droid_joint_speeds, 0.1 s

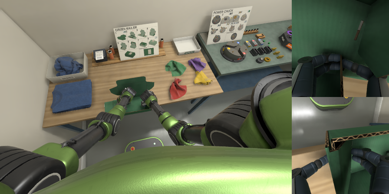R joints -20 3 72 -26 -80 -61, 455 -108 813, 11 25 -96, 0 97 25, 47, tips 0 -31 131, 12 31 132, -12 36 142. L joints -26 24 37 -37 -84 -43, 509 96 797, 9 3 -99, -13 99 2, 0, tips 0 9 123, 12 -6 124, -12 -4 126. Torso joints 803. Base. Camera 85 -12 1787, 41 -9 -91, -21 -98 0

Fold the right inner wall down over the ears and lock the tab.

[-0.15, 0.05, -0.13, -0.26, -0.10, 0.26, 0.67, 0.000, 0.000, 0.000, 0.000, 0.000, 0.000, 0.000, -0.010, -0.007, 0.00, 0.00, 0.00, 0.00, 0.00, 0.00, 1.00, 0.000, 0.000, 0.000, 0.000, 0.000, 0.000, 0.000, 0.000, 0.000, 0.000, 0.000, 0.000, 0.00]
